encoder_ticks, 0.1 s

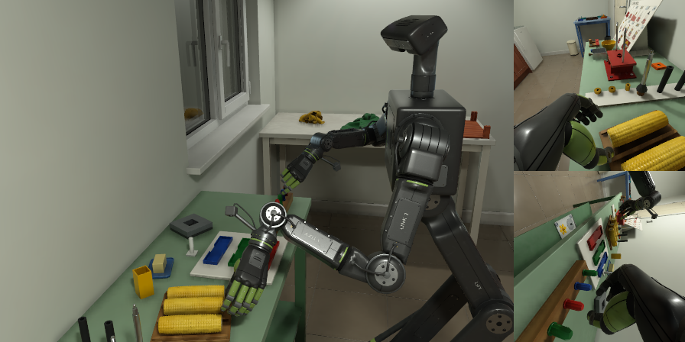R joints 10 60 -27 126 59 -41 -58, 434 -200 120, 66 -3 -75, 6 100 1, 16, tips 15 25 125, 15 68 125, 6 43 75, -10 40 66, -21 39 60. L joints 14 25 -3 105 -18 -98 106, 489 438 96, 50 9 -86, 17 -98 0, 53, tips 15 -13 124, 21 -81 125, 4 -82 125, -12 -82 122, -27 -84 109. Torso joints 463. Base. Camera 231 1324 743, 19 -92 -34, -98 -19 -3
2157,2730,1741,3477,2723,1577,1386,16,15,25,125,15,68,125,6,43,75,-10,40,66,-21,39,60,2204,2330,2019,3242,1848,934,3252,53,15,-13,124,21,-81,125,4,-82,125,-12,-82,122,-27,-84,109,463,0,0,2048

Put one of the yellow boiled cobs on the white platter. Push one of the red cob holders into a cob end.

2163,2721,1732,3460,2725,1580,1373,16,15,24,125,15,69,125,6,44,74,-10,40,66,-21,39,60,2242,2326,2012,3194,1855,926,3234,54,15,-13,124,21,-81,125,4,-82,125,-12,-82,122,-27,-84,109,463,0,0,2048
